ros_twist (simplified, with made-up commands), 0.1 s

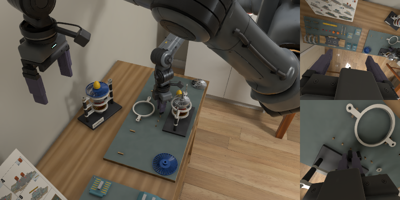R 421 -174 86, 0 0 -100, 70 -71 0, 15. L 541 374 625, 0 0 -100, 0 -100 0, 94. Base. Camera 180 779 1042, 22 -70 -68, -95 -32 3

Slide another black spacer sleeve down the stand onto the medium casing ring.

right_twist: {linear: {x: -0.066, y: 0.040, z: 0.193}, angular: {x: -0.05, y: 0.07, z: -0.09}}
right_gripper: {position: 0.000}
left_twist: {linear: {x: 0.000, y: 0.000, z: 0.000}, angular: {x: 0.00, y: 0.00, z: 0.00}}
left_gripper: {position: 0.094}
cmd_vel: {linear: {x: 0.000, y: 0.000}, angular: {z: 0.00}}
